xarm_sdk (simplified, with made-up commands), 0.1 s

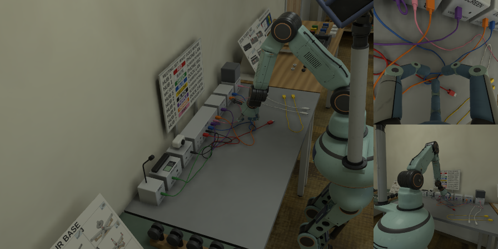R 462 -129 877, 37 -39 -84, -48 -86 19, 25, tips 0 -20 133, 18 10 133, -18 10 133. Base. Camera -65 1486 1977, 40 -73 -55, -90 -42 -9
arm.set_servo_cartesian([461.8, -129.3, 877.0, 167.5, -30.6, -23.1])
arm.set_gripper_position(150)
arm.move_thumb(0.0, -20.4, 132.9)
arm.move_index(17.7, 10.5, 132.9)
arm.move_middle(-18.0, 10.0, 132.6)
base.move(0.0, 0.0, 0.0)

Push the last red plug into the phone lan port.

arm.set_servo_cartesian([438.7, -146.9, 873.2, 165.9, -30.7, -35.6])
arm.set_gripper_position(151)
arm.move_thumb(0.0, -21.0, 132.9)
arm.move_index(18.5, 10.8, 133.0)
arm.move_middle(-18.5, 10.4, 133.3)
